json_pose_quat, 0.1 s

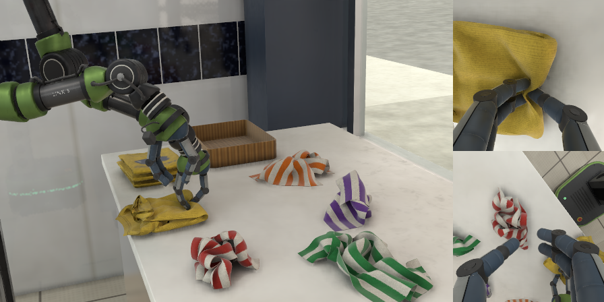R 356 -338 222, 9 0 -100, -81 59 -7, 25, tips 0 -21 146, 12 20 147, -12 21 147. L 445 -42 31, -17 0 -98, 98 2 -17, 0, tips 0 7 145, 12 -6 147, -12 -7 147. Base. Camera 137 -1485 644, 27 91 -30, 95 -30 -5
{"right": {"position": [0.356, -0.338, 0.222], "rotation": [0.038, -0.454, 0.890, -0.019], "gripper": 0.025, "thumb": [0.000, -0.021, 0.146], "index": [0.012, 0.020, 0.147], "middle": [-0.012, 0.021, 0.147]}, "left": {"position": [0.445, -0.042, 0.031], "rotation": [0.061, -0.698, -0.711, 0.063], "gripper": 0.000, "thumb": [0.000, 0.007, 0.145], "index": [0.012, -0.006, 0.147], "middle": [-0.012, -0.007, 0.147]}, "base": [0.000, 0.000, 0.000]}

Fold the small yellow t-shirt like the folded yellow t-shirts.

{"right": {"gripper": 0.024, "thumb": [0.000, -0.022, 0.146], "middle": [-0.012, 0.020, 0.147]}, "left": {"position": [0.440, -0.041, 0.061], "rotation": [0.052, -0.698, -0.712, 0.052], "thumb": [0.000, -0.017, 0.131], "index": [0.012, 0.014, 0.137], "middle": [-0.012, 0.014, 0.136]}}
